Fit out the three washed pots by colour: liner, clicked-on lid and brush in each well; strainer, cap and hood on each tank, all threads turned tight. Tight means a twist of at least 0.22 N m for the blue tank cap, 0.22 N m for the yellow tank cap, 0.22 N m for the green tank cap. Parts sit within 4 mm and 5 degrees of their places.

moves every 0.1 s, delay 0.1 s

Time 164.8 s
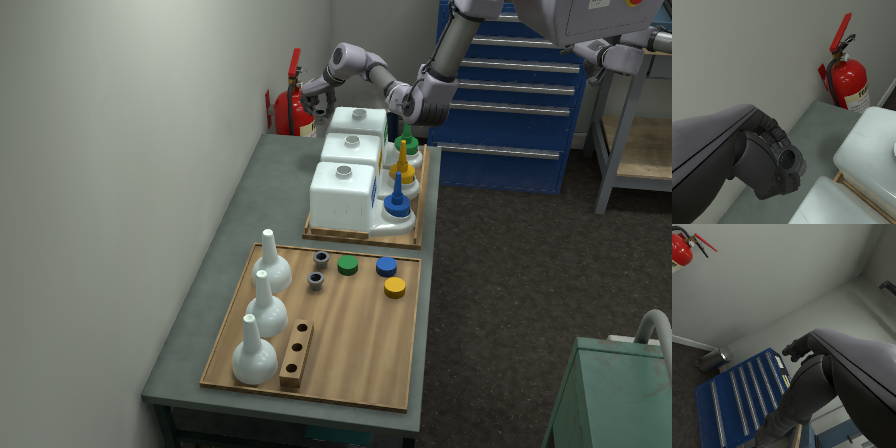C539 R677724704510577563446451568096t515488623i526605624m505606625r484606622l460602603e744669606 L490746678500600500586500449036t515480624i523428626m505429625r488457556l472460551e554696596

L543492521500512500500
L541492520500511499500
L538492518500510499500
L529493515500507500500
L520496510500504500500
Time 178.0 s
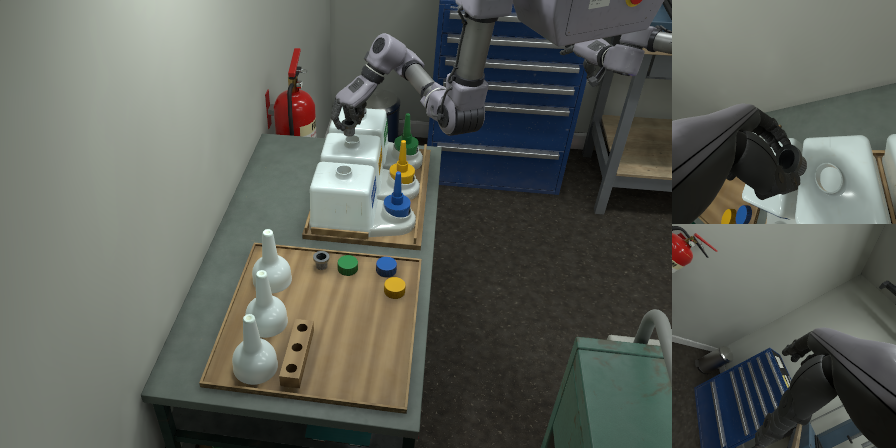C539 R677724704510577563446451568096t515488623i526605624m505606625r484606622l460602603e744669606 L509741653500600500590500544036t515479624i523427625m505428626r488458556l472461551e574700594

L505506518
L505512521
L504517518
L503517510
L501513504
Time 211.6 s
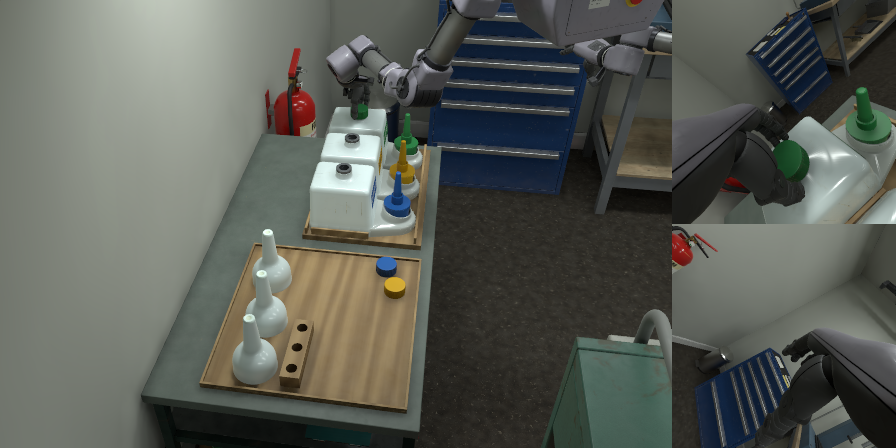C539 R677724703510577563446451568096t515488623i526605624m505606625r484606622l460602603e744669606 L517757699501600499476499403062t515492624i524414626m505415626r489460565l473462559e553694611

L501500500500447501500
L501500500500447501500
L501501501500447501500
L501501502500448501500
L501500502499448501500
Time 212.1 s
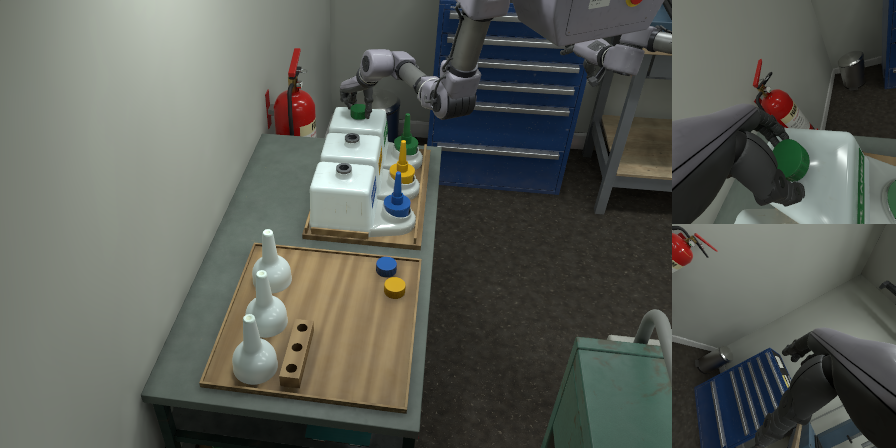C539 R677724704510577563446451568096t515488623i526605624m505606625r484606622l460602603e744669606 L517757699502600500564499423062t515492624i524415626m505415626r489460566l473462559e572698610

L501501501499448501500
L501500501499447501500
L500500501499447501500
L500500502498447501500
L500500501498449501500
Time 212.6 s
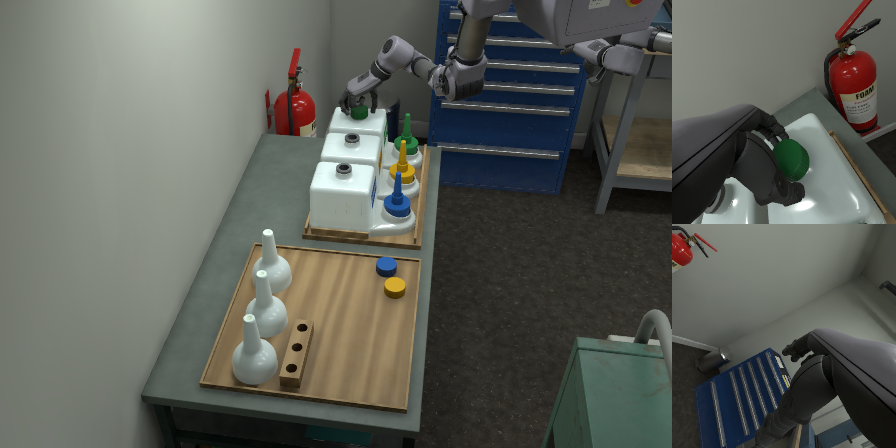C539 R677724704510577563446451568096t515488623i526605624m505606625r484606622l460602603e744669605 L518757699501600502600499505062t515492624i524415626m505415626r489460566l473462559e577693627

L501499501498456500500
L501499500498467500500
L500499500499482500500
hold
hold
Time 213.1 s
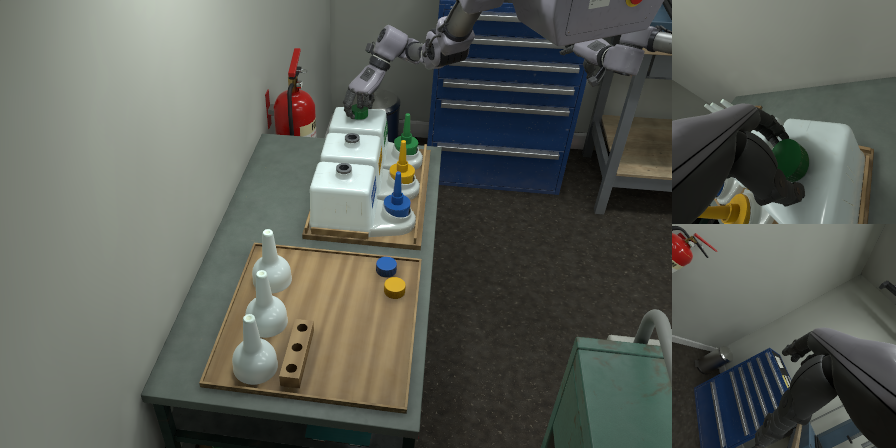C539 R677724704510577563446451568096t515488623i526605624m505606625r484606622l460602603e744669605 L518757700499600501576500565062t515492624i524415626m505415626r489460566l473462559e570681647

hold
Lt500497500i500501500m500502499
Lt500494501i500505500m500506500
Lt500494500m500505500
Lt500495500i500505500m500505500
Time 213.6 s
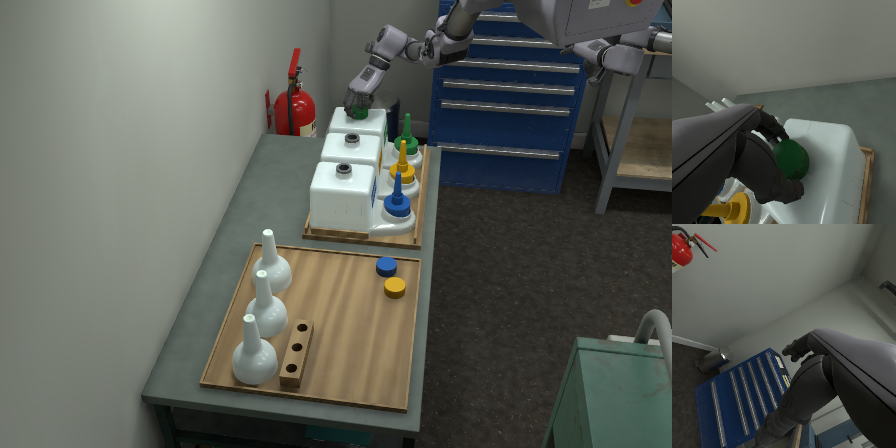C539 R677724704510577563446451568096t515488623i526605624m505606625r484606622l460602603e744669606 L518757700500600501575500566055t515488625i524418626m505419625r489460566l473462559e570681647

Lt500496500i500505500m500505500
Lt500496500i500505500m500501500
Lt500501500i500501500
Lt501485498i499507499m500508498r500500499l500500499
Lt502470492i499515497m500516495r500500497l500500497
Lt503460487i498521495m500521493
L500500500500501500500r500500497
L500499500500511500500t503460486i498522495m500522493r500500497l500500498
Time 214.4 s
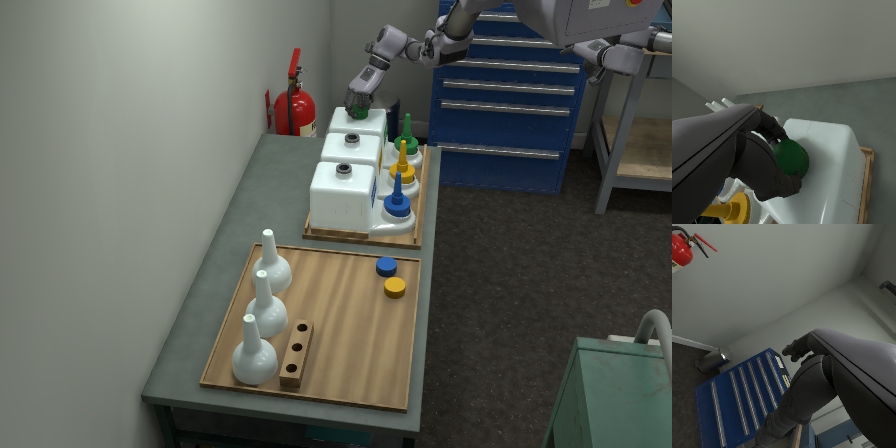C539 R677724704510577563446451568096t515488623i526605624m505606625r484606622l460602603e744669606 L518757700500600501575500566045t515482624i523422625m505422625r489460563l473462557e570681647

L500499499500523500500l500500498
L500500499500538500500r500500497l500500498
L500500499500548500500t504461486i498522495l500499498
L500500499500554500500r500499497l500499498
L499500498500555501500
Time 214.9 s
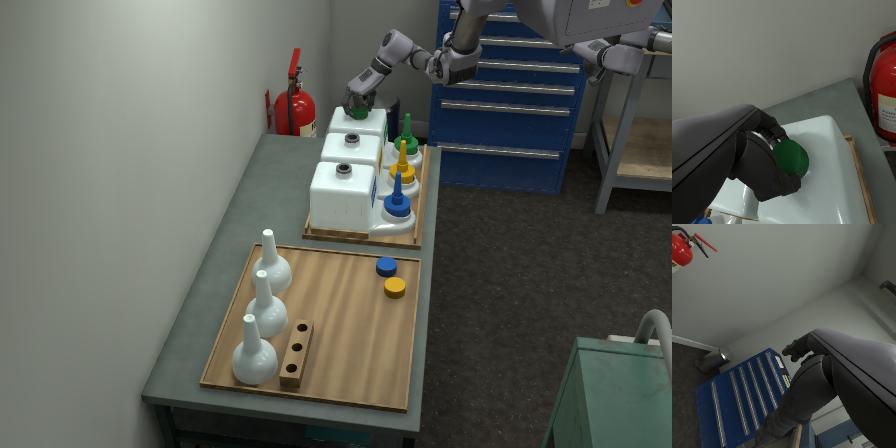C539 R677724704510577563446451568096t515488623i526605624m505606625r484606622l460602603e744669606 L518757700501600500597499524044t514482624i523422625m505422625r489460559l473462554e576690633

L499500499500555501500t505461486r500499498l500499498
L499500499501555500500
L499500499501556500500
L499500499501556500500r500499499l500499499
L499500500501555500500
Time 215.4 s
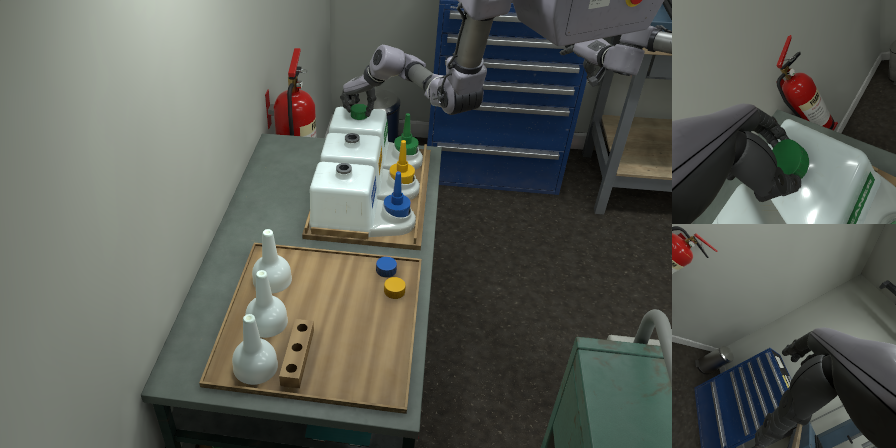C539 R677724704509577563446451568096t515488623i526605624m505606625r484606622l460602603e744668606 L518757699501600499575499434044t515482624i523422625m505422625r488459557l472460551e575698613

L499500500500556500500
L499500500500555500500
L499500501500555499500
L499500501500556499500
L499500501500556499500
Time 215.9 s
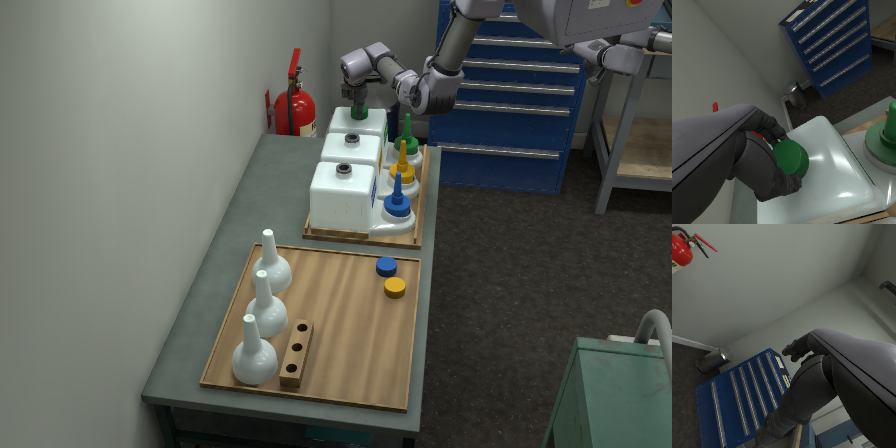C539 R677724703509577563446451568096t515488623i526605624m505606625r484606622l460602603e744668606 L517758699499600499489499401044t515482624i523422625m505423625r488458556l472460551e556696610

L500500500500556499500
L499500500500554499500
L500499501500545499500
L500499500500533499500
L500499500500519499500
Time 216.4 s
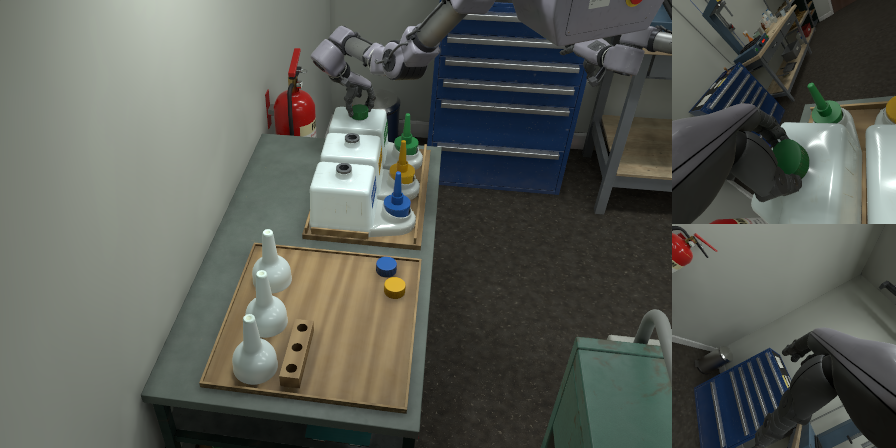C539 R677724704510577563446451568096t515488623i526605624m505606625r484606622l460602603e744669605 L517758700499600500414499448044t516482624i523423625m505423625r488458556l472459551e542682632

hold
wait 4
L500499500
hold
hold
L500498500t501479495i499511498m500511497
